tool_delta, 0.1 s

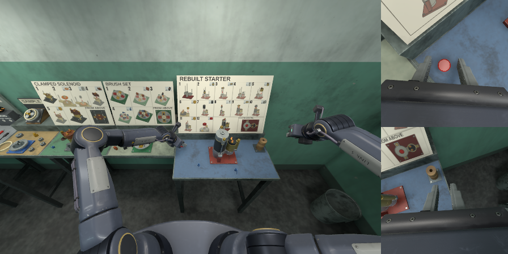R 475 488 429, 15 82 56, 97 -1 -26, 21. L -57 717 569, 40 82 40, 70 0 -71, 50. Base. Head 0 45. Camera 749, 0 71 71, 100 0 0

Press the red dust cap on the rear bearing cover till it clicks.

R500500500 L495500512500500499500 B500500500
